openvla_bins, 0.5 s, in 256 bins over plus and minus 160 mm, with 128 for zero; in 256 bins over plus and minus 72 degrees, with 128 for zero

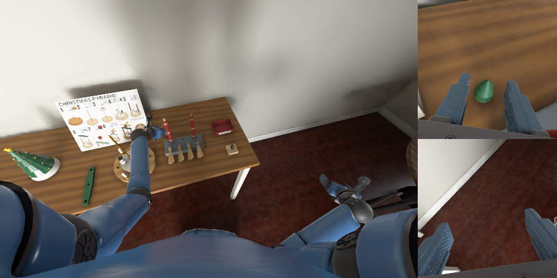R 584 204 731, 38 -16 91, 87 40 -29, 94. L -282 -62 966, 24 -22 95, 95 25 -18, 45. Base. Head 3 54. Camera 826, 0 -58 -81

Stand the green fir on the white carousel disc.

128 128 128 128 128 128 255 131 133 153 128 128 128 123 128 128 128 128 128
